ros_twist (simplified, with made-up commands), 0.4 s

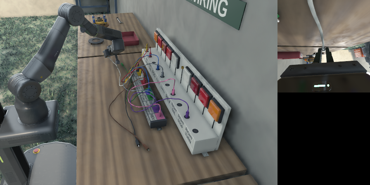R 514 484 821, -28 74 -61, -93 -36 0, 13. Base. Camera 407 -982 1520, 19 79 -58, 97 -23 0

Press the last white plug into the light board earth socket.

twist: {linear: {x: -0.176, y: -0.190, z: 0.059}, angular: {x: -0.43, y: -0.25, z: 0.71}}
gripper: {position: 0.000}
cmd_vel: {linear: {x: 0.000, y: 0.000}, angular: {z: 0.000}}
